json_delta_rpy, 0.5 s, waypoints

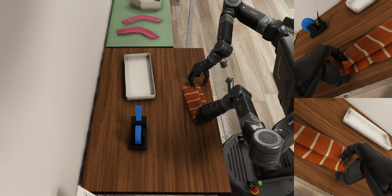R 456 -123 24, -1 14 -99, 100 9 0, 40, tips 15 21 124, 21 79 125, 6 73 125, -10 41 66, -22 39 59. L 435 103 23, 1 -14 -99, -100 -10 0, 37, tips 15 -21 124, 24 -73 126, 6 -72 125, -10 -40 66, -21 -39 60. Base. Camera 664 954 1078, 4 -68 -74, -100 -5 -1

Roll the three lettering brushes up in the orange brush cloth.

{"right": {"position": {"x": 4.8, "y": -54.9, "z": 41.4}, "rotation": {"roll": 0.3, "pitch": -12.8, "yaw": 6.4}, "grip": 0.34, "thumb": {"thumb_x": 0.0, "thumb_y": 3.0, "thumb_z": 0.0}, "index": {"index_x": 3.0, "index_y": -8.2, "index_z": 0.2}, "middle": {"middle_x": 0.0, "middle_y": -2.9, "middle_z": 0.0}, "ring": {"ring_x": 0.0, "ring_y": 0.0, "ring_z": 0.2}, "little": {"little_x": 0.5, "little_y": 0.1, "little_z": -0.2}}, "left": {"position": {"x": 15.9, "y": -9.1, "z": 29.2}, "rotation": {"roll": 0.4, "pitch": 0.0, "yaw": 0.0}, "grip": 0.76, "thumb": {"thumb_x": -0.1, "thumb_y": 17.5, "thumb_z": 0.0}, "index": {"index_x": 0.0, "index_y": -18.2, "index_z": 0.1}, "middle": {"middle_x": 0.0, "middle_y": -18.1, "middle_z": 0.1}, "ring": {"ring_x": -0.1, "ring_y": -0.6, "ring_z": -0.4}, "little": {"little_x": 0.5, "little_y": -0.1, "little_z": -0.6}}, "base": {"forward": 0.2, "left": 0.2, "turn_left": 0.0}}
